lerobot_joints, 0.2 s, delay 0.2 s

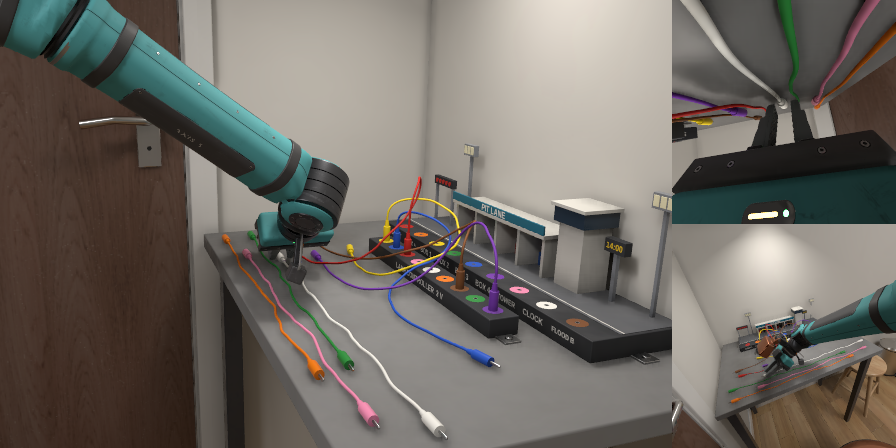R joints -11 -2 128 63 63 -116, 545 273 20, -1 81 -59, -100 -1 0, 20. Camera 292 -757 342, 31 92 -25, 95 -32 1
{"j1.pos": -10.9, "j2.pos": -2.4, "j3.pos": 127.9, "j4.pos": 63.3, "j5.pos": 62.5, "j6.pos": -115.7, "grip.pos": 18}

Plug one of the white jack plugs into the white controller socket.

{"j1.pos": -10.5, "j2.pos": -1.8, "j3.pos": 128.4, "j4.pos": 64.9, "j5.pos": 63.0, "j6.pos": -117.5, "grip.pos": 0}
